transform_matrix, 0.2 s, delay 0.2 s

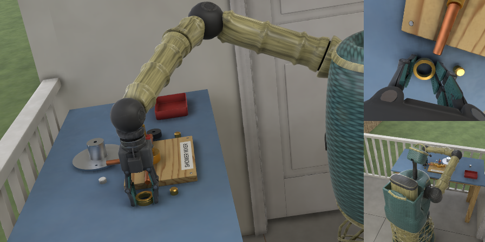R 662 239 21, 0 0 -100, -96 -29 0, 46. Base. Camera 163 1272 702, 30 -87 -39, -95 -27 -15
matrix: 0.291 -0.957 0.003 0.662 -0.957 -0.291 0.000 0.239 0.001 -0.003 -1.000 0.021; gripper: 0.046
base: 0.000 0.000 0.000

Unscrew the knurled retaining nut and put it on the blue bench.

matrix: 0.293 -0.956 0.005 0.662 -0.956 -0.293 0.000 0.239 0.001 -0.005 -1.000 0.020; gripper: 0.063
